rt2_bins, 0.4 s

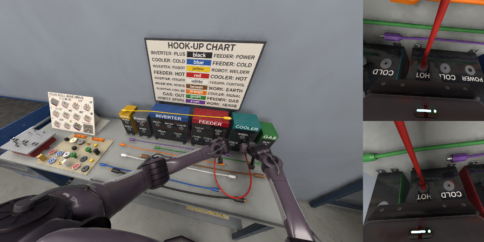R 720 -212 952, 66 8 -75, -11 99 0, 29. L 699 -38 953, 66 8 -75, -12 99 0, 29. Base. Camera 139 25 1609, 71 24 -66, 32 -95 0

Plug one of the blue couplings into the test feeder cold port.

0 114 126 145 128 128 128 189 114 126 145 130 129 128 189 128 128 128
